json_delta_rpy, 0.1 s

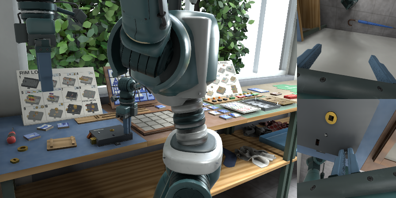R 255 -233 43, 0 -1 -100, -20 -98 1, 8. L 252 299 359, -1 -1 -100, -64 76 0, 110. Base. Camera -84 737 452, 24 -94 -25, -97 -25 2

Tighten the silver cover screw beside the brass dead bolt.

{"right": {"position": {"x": 0.0, "y": 0.5, "z": -0.1}, "rotation": {"roll": 0.0, "pitch": -0.1, "yaw": -11.0}, "grip": 0.00}}
